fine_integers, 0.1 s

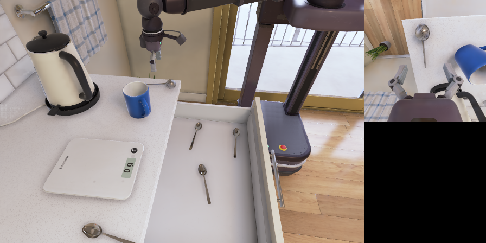R 507 -654 1007, 0 1 -100, 100 1 0, 70. Camera 1169 -467 1415, -70 -10 -71, -14 99 -1
50705,-65419,100715,-22129,-22248,-101,6982

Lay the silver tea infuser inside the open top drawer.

50694,-65422,98003,-22128,-22248,-111,6985
